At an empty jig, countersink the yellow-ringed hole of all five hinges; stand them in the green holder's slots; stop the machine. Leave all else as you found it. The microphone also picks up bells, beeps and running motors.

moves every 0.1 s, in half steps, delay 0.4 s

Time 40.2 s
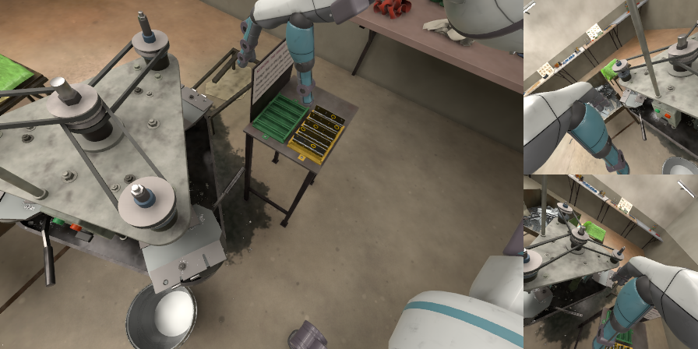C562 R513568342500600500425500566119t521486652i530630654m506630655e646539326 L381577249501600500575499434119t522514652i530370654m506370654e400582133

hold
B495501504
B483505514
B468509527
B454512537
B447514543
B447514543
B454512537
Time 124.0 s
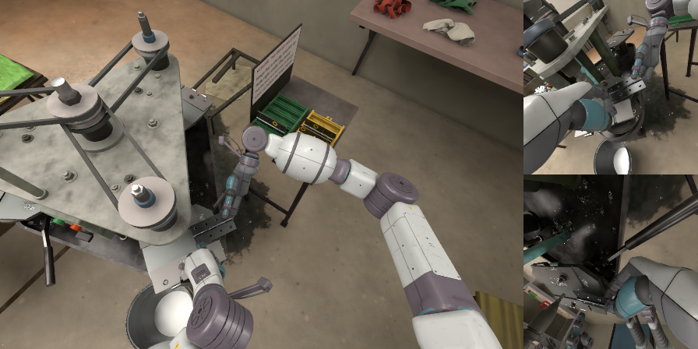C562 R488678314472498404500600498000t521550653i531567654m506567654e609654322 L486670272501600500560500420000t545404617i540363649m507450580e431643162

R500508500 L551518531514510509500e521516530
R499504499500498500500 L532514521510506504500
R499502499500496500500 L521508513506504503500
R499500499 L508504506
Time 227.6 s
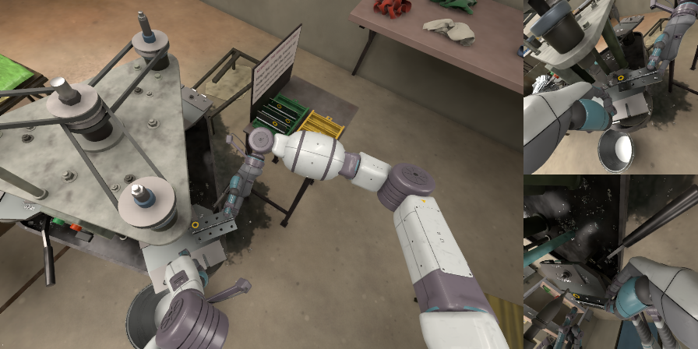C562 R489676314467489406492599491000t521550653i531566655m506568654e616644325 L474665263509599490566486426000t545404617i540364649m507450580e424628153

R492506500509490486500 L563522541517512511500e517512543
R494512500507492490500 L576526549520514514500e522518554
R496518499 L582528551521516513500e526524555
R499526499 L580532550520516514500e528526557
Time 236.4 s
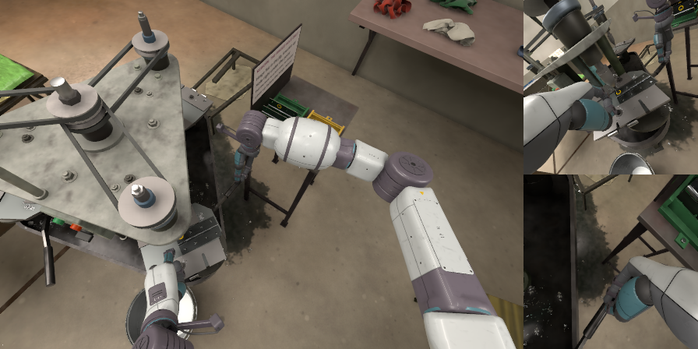C562 R496700360474578444532562572000t520548652i530561653m506559651e609635328 L458671264496600508548509413000t545404617i540364649m507450580e420627133

L500504503
hold
hold
Rt500502499
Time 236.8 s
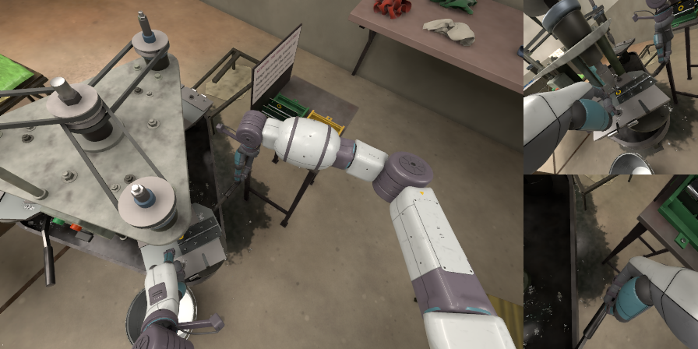C562 R496700360474578444532562572000t520548652i530561653m506559651e609635328 L459671264496600508548509413000t545404617i540364649m507450580e420627133

hold
Ri501504501
hold
Ri501504502
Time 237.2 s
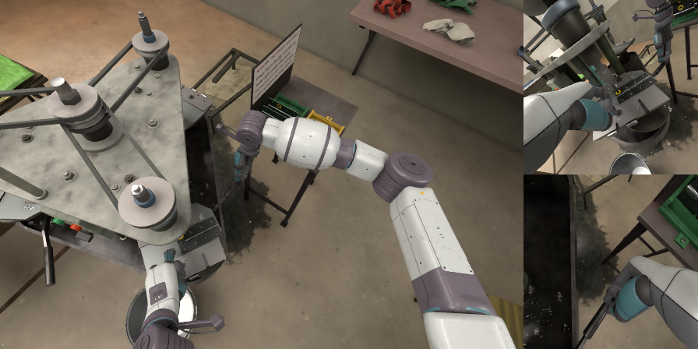C562 R496700360474578444532562572000t520548652i530561653m506559651e609635328 L459671264496600508548509413000t545404617i540364649m507450580e421627133

hold
hold
hold
hold
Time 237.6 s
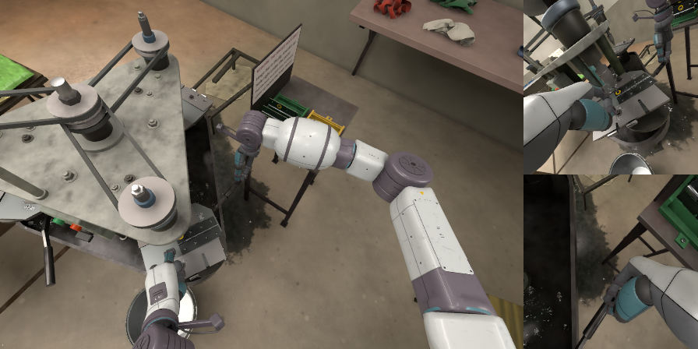C562 R496700360474578444532562572000t520548652i531562653m506559651e609635328 L459671264496600508548509413000t545404617i540364649m507450580e421627133

hold
R500526497
R499538496e497504500
R499542496
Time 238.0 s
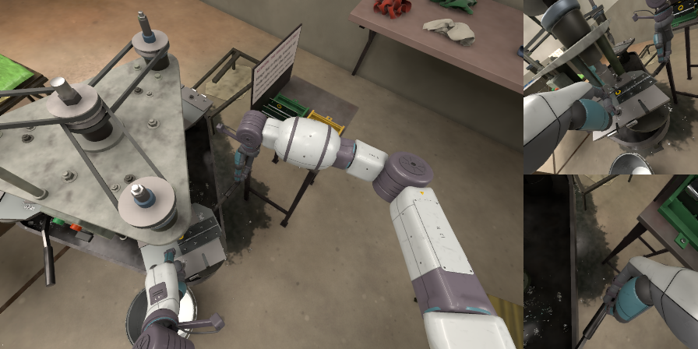C562 R496700360474578444532562572000t520547652i531561653m506559651e609635328 L459671264496600508548509413000t545404617i540364649m507450580e421627133

R499532496
R499524496 L499500501
R499520496
R499520496
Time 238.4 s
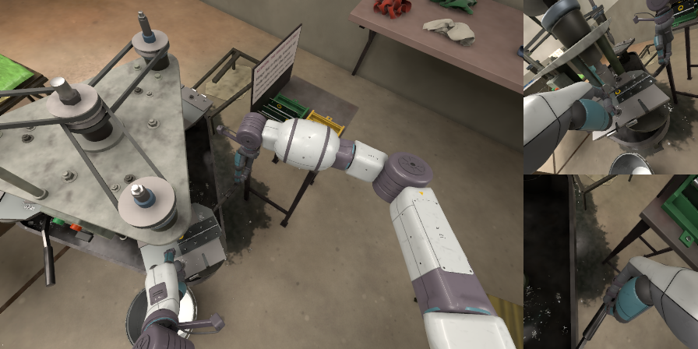C562 R496704360474578444532562572000t520547652i531560653m506559651e609636328 L459672264496600508548509413000t545404617i540364649m507450580e420627133

R499520496
R499522496
R499524496i501506502
R500524494t500503499
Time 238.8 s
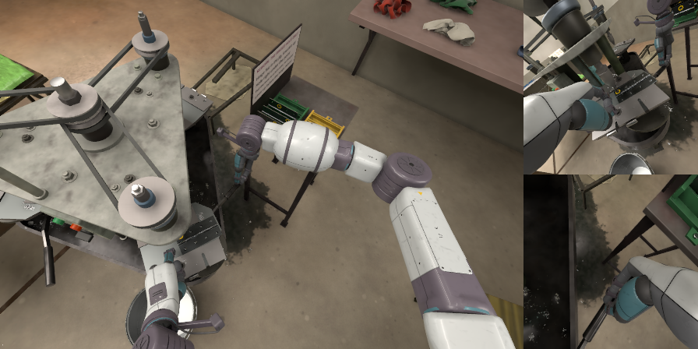C562 R496705360474578444532562572000t520547652i531560653m506559651e609636328 L459671264496600508548509413000t545404617i540364649m507450580e420627133

R499526493i501507502m500506503
Rt500503499
hold
hold
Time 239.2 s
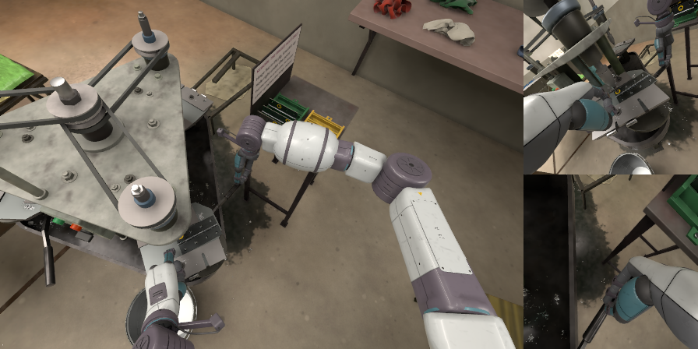C562 R496706360474579444532562572000t520546652i531559652m506558651e608636328 L459671264496600508548509413000t545404617i540364649m507450580e420627133

hold
hold
R497522494
R499514496t499502499i501508503
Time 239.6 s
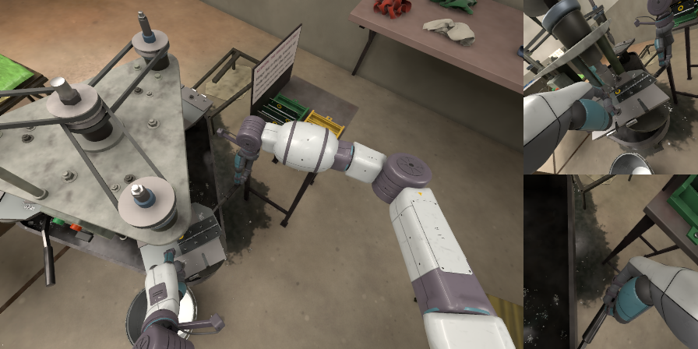C562 R496706360474579444532562572000t520546652i531559652m506558651e608636328 L459671264496600508548509413000t545404617i540364649m507450580e420627133

R499500496
R500476497
R500450497
R499436496t500502500i500505502
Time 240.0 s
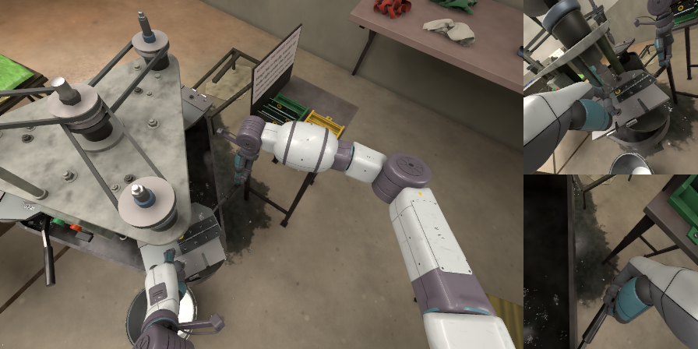C562 R496706360474579444533562572000t520546652i531560652m506558651e608636328 L459671264496600508548509413000t545404617i540364649m507450580e420627133

R497434491i500502501 L499504504
R494436489i499500500 L490516518504500501500
R492442486i499499500 L486528531506500503500
R493466490i499498500e497486503 L489524525
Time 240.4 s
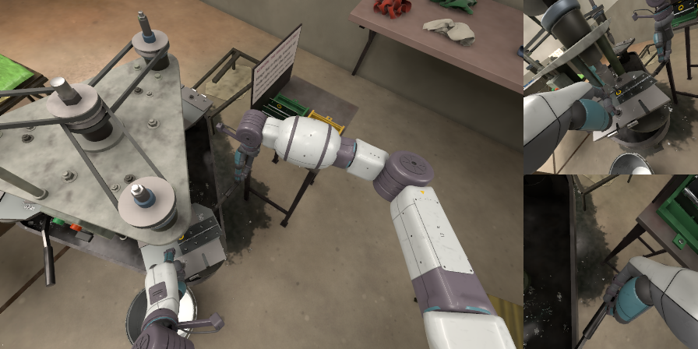C562 R497696360474579444532562572000t520547651i532565654m506560652e609634329 L459671264496600508548509413000t545404617i540364649m507450580e420627133

Rt500505499i499496499m500501501 L496512513501500501500
R501496499t501513496i499492497m500497499
Rt502519493i499488495m500495497
Rt501511496i500493497m500497498
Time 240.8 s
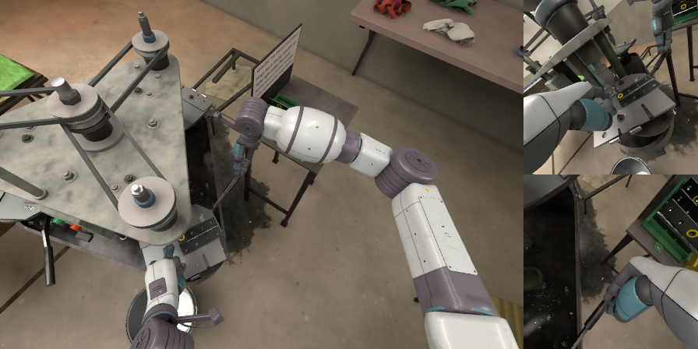C562 R495684358475579444532562572000t520548652i531565654m506564654e609631330 L456675269495599510548511413000t545404617i540364649m507450580e421630135

Rt501502500i500498500m500501500
Rt500498501i500501500
R500502500
hold
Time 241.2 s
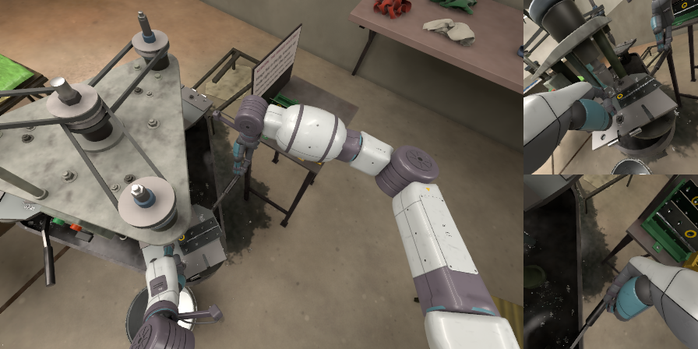C562 R495684357474578443532562571000t519552651i531563654m506563653e609630330 L456675269494599510548512413000t545404617i540364649m507450580e421630135

Ri500499500
hold
Rt501500500i499498500
hold
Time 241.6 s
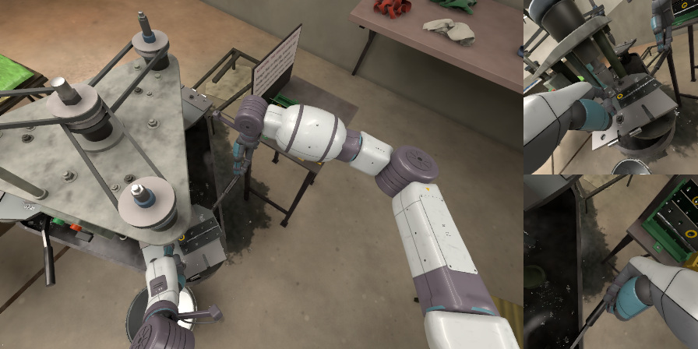C562 R495684358474578443532562571000t519550652i531565654m506564654e609630330 L456675269494599510548512413000t545404617i540364649m507450580e421630135

Rt501501500
Ri500498499
hold
hold
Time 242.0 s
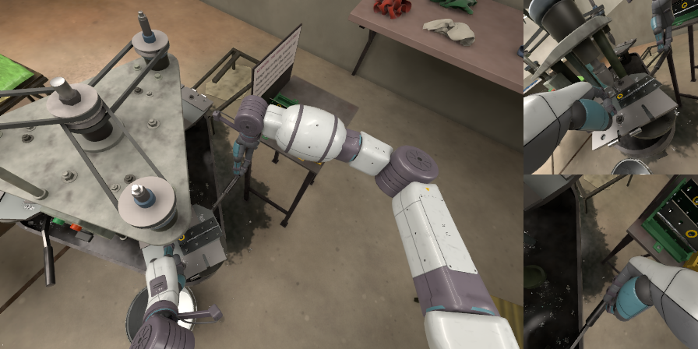C562 R495684358474578443532562571000t520550652i530564655m506564654e609630330 L456675269494599510548512413000t545404617i540364649m507450580e421630135

hold
hold
hold
hold
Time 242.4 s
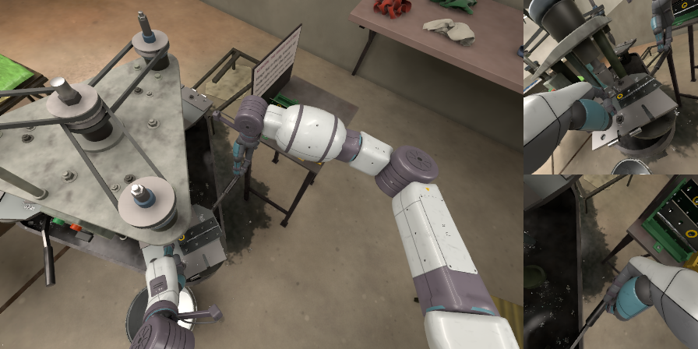C562 R495684358474578443532562571000t520550652i530564654m506564654e609630330 L456675269494599510548512413000t545404617i540364649m507450580e421630135

hold
Rt501502500
R499498496497500500500t501501500i499499499m500501500 L500506500
R496494484490498504500t501496500i500504500m500505500 L500518500
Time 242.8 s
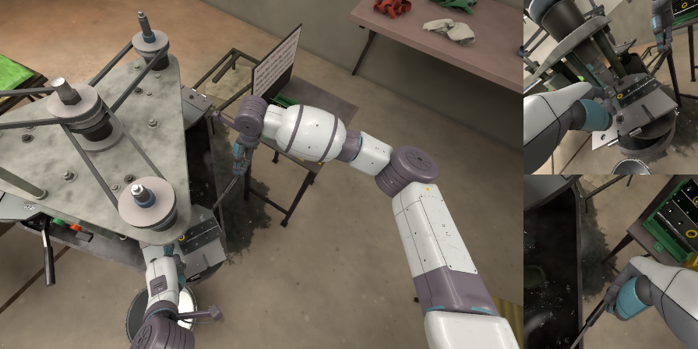C562 R495684358474578443532562571000t520550652i530564654m506564654e609630330 L456675269494599510548512413000t545404617i540364649m507450580e421630135

R495488469482498507500t501490500i500510500m500509500 L503526500
R493484453472496511500t501488501i500511501m500511501 L507524501
R490482445466496514500i500509500 L516516507
R492484443463494514500t500496501 L523508511e503504520
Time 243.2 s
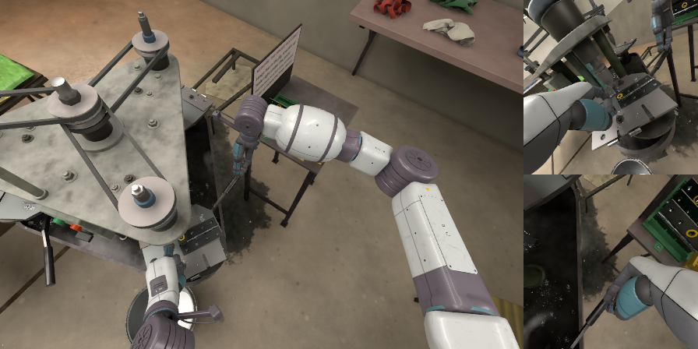C562 R495683356474576441531565570000t520550652i530565654m506565654e609630330 L456677269494599510548512413000t545404617i540364649m507450580e421631135

R495490443463494514500i500501500 L532502519e503500531
R498498446462494515500 L541500524e507502541
R500504449462494515500t500501500 L544500524500500500500e508506542
R505510453462494515500t501501500 L535500519e508504534
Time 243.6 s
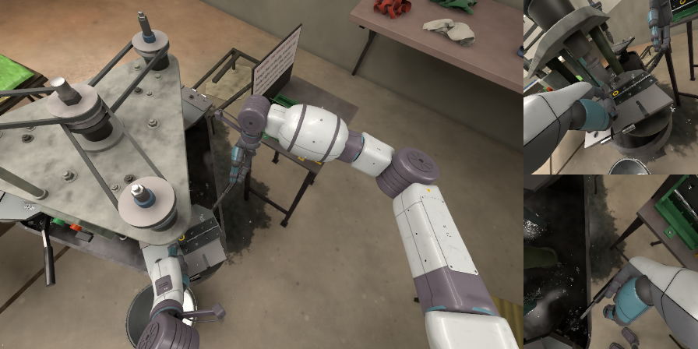C562 R493680345470560426524580555017t520539653i530576654m506576655e611632329 L459680270494599511548512413000t545404617i540364649m507450580e422634137

R507516453460496514500 L525502511
R510520456460496514500
R510522459463496514500
R510522465467496512500
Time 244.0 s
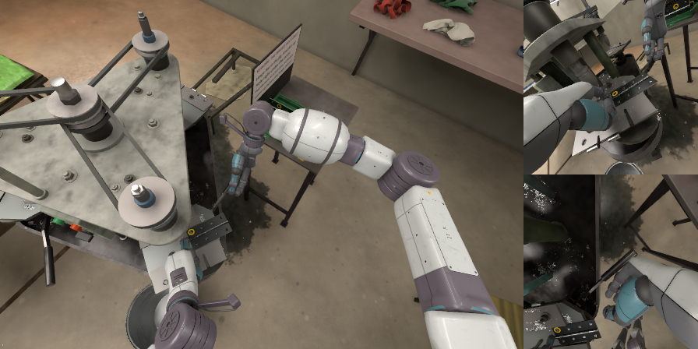C562 R493679334469536412513593534017t521539653i530576655m506576655e613635328 L467680275494599511548512413000t545404617i540364649m507450580e424635145

R509516472474496511500e509516494
R504512479482496507500e503510497
R503506489490498504500
R500504494496500501500 Li500500501
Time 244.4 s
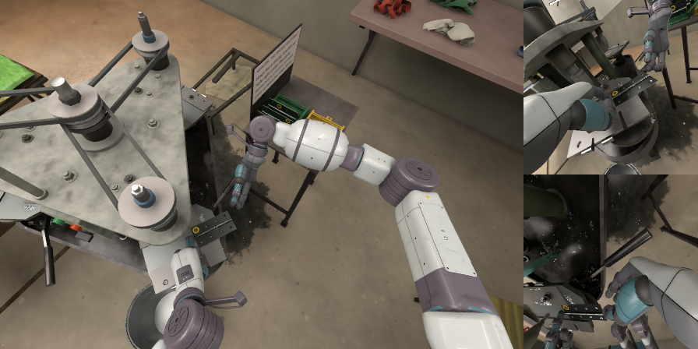C562 R495682325469510405504600509016t521539653i530576655m506576655e616640326 L468680275494599511548512413000t545404617i540364649m507450580e424635146

R501502499
hold
Li500499500
hold
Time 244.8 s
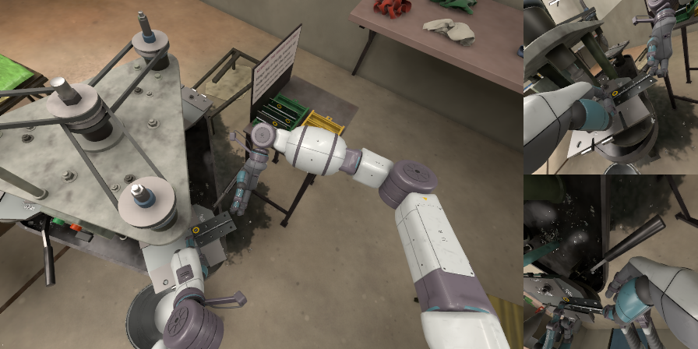C562 R496683322470500405500600501016t521539653i530576655m506576655e616641326 L468680275494599511548512413000t545404617i540364649m507450580e424635146

Li500498499
L500500500i500498499
hold
Li500502500
